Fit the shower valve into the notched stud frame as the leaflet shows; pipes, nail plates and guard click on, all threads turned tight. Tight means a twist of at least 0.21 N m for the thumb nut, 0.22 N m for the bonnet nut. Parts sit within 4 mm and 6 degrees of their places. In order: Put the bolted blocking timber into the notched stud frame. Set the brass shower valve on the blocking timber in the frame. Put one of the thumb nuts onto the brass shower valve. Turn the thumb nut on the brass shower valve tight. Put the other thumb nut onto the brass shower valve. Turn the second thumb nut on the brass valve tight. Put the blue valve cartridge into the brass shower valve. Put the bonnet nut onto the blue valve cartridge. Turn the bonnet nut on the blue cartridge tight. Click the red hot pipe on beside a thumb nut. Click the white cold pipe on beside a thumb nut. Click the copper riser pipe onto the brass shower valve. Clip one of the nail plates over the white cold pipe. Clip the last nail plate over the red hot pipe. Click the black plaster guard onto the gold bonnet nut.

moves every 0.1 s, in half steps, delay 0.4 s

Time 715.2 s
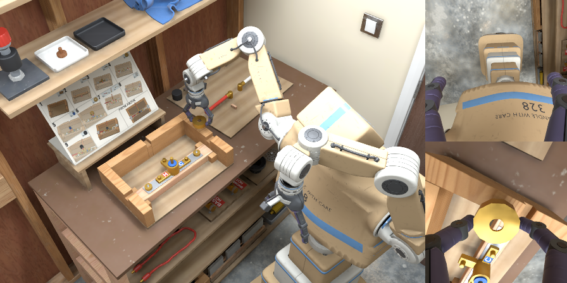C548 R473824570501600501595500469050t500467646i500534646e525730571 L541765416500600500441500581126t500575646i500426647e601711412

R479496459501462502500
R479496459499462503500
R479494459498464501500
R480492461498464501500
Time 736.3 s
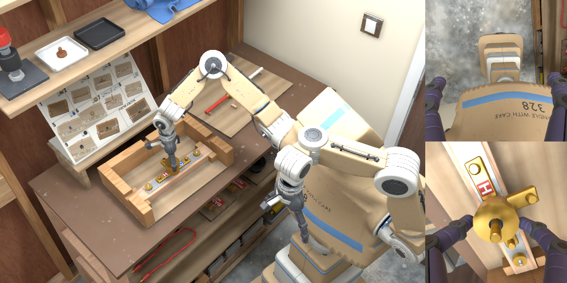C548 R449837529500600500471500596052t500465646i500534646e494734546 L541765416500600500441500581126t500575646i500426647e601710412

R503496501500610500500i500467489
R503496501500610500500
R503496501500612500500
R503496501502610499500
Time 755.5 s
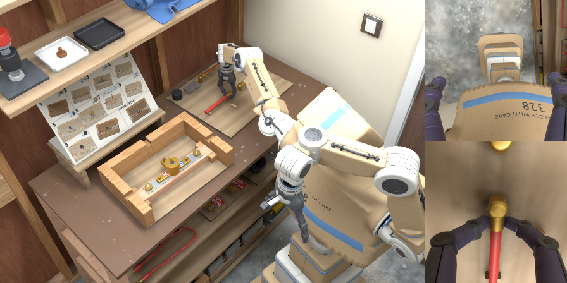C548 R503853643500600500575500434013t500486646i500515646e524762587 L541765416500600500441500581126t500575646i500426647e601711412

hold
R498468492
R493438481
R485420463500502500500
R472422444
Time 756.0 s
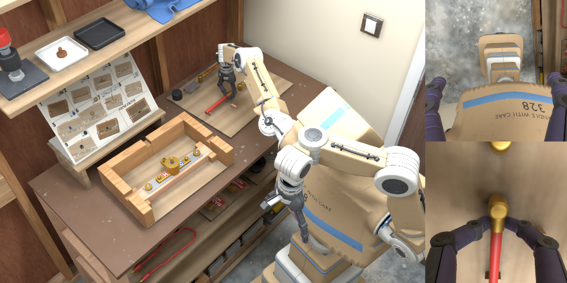C548 R503853642500600500575500434012t500487645i500515646e524762587 L541765416500600500441500581126t500575646i500426647e601711412

R465424433
R462428427498502501500
R458432422
R457438421
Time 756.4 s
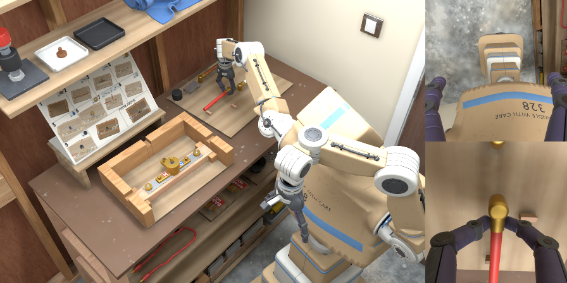C548 R500841637500600500575500434012t500487645i500515646e525748582 L541765416500600500441500581126t500575646i500426647e601711412

R458446418498502501500
R456452414
R453462412498502501500
R450472411
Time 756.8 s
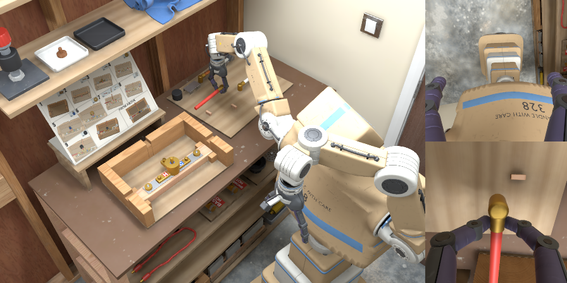C548 R491827622500600501574500433012t500487645i500515646e525734573 L541765416500600500441500581126t500575646i500426647e601711412

R449480407496502502500
R450488406496504502500e488496492
R450494404e485510505
R450496406498502501500e478522514
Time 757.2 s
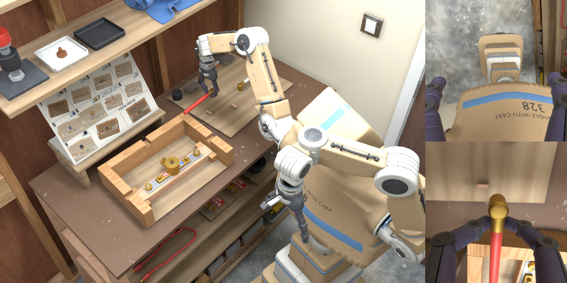C548 R481818603500600501573501432012t500487645i500515646e525726565 L541765416500600500441500581126t500575646i500426647e601711412

R450496404e465530516
R449496407498502501500e457526507
R450496406e448516488
R450498404
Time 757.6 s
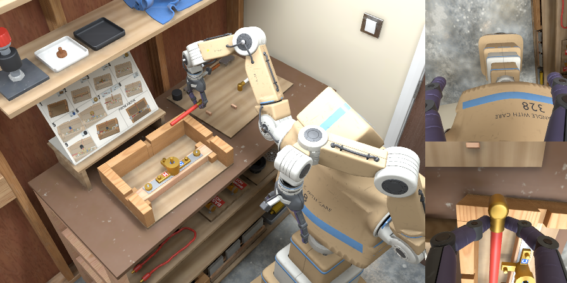C548 R470817583500600501572501431012t500487645i500515646e522726565 L541765416500600500441500581126t500575646i500426647e601711412

R450498406498502501500
R450498404
R449498407498502501500
R449500407496502500500
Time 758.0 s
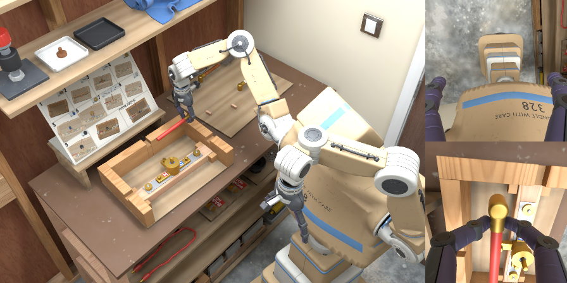C548 R459816563500600501571501430012t500487645i500515646e513730563 L541765416500600500441500581126t500575646i500426647e601711412

R449502407
R451506408495502502500
R449508409495502502500
R450514411494502501500
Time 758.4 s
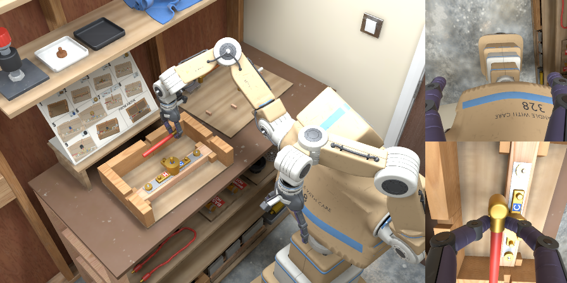C548 R448817543500600500570500429012t500487645i500515646e500731552 L541765416500600500441500581126t500575646i500426647e601711412

R454526420494500501500
R462538432495500502500
R479546459495500502500
R492544482
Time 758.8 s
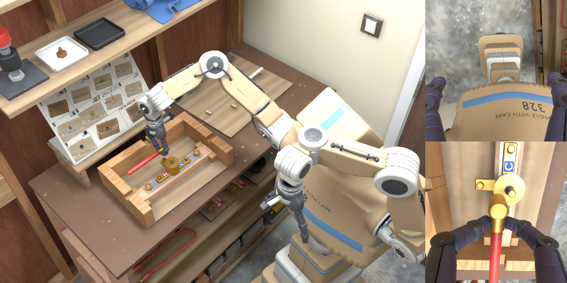C548 R437819523501600498569498428012t500487645i500515646e490734538 L541765416500600500441500581126t500575646i500426647e601711412

R498526496
R502506499
hold
hold
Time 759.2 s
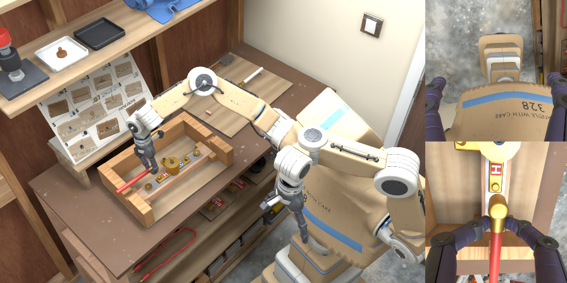C548 R430829511502600495569495428012t500487645i500515646e483741531 L541765416500600500441500581126t500575646i500426647e601711412

hold
hold
R503496501
R503496503
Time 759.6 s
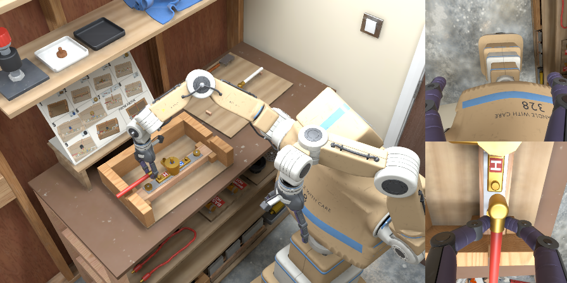C548 R430831510501600494569495428012t500487645i500515646e483742532 L541765416500600500441500581126t500575646i500426647e601711412

hold
hold
hold
R515502509501500502500
R524508518502500504500
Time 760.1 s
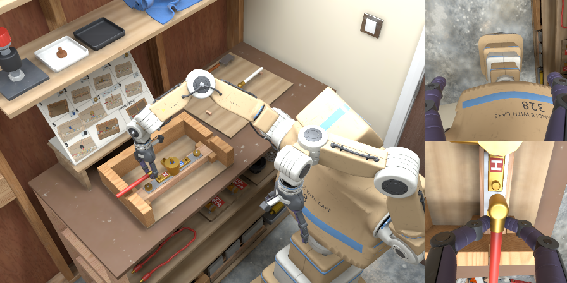C548 R430831511501600494569495428012t500487645i500515646e483742532 L541765416500600500441500581126t500575646i500426647e601711412

R520512515502500504500
R510516507
R503516501
R502512499
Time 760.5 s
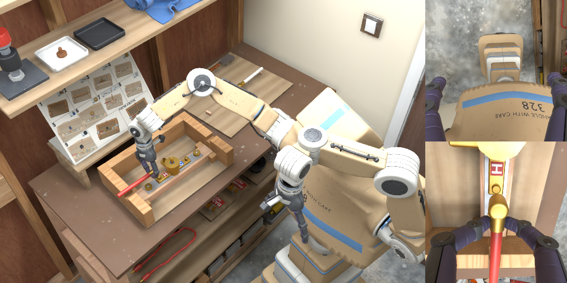C548 R432832513500600494569496428012t500487645i500515646e484741535 L541765416500600500441500581126t500575646i500426647e601711412

R504506498
R504502500
R504502500
R504502500
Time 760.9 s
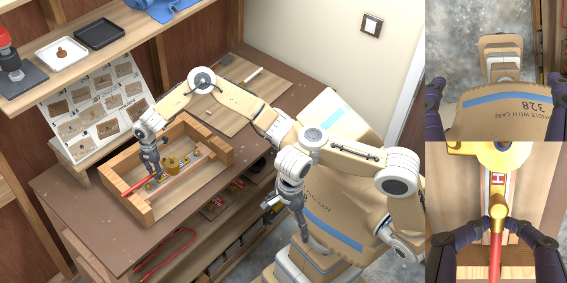C548 R432836514499600495569497428012t500487645i500515646e483743536 L541765416500600500441500581126t500575646i500426647e601711412

R504504498
R502506499
Rt500529483i500455468
hold
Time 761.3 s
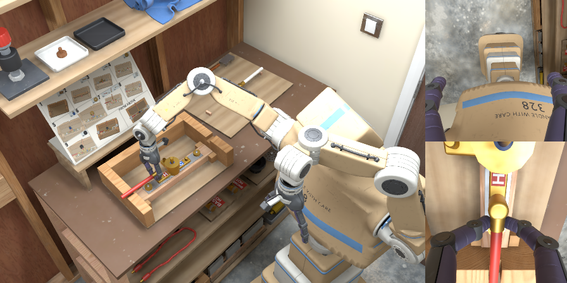C548 R432838514499600495569497428012t500487645i500515646e483743537 L541765416500600500441500581126t500575646i500426647e601711412

hold
hold
R504502500
R504508500
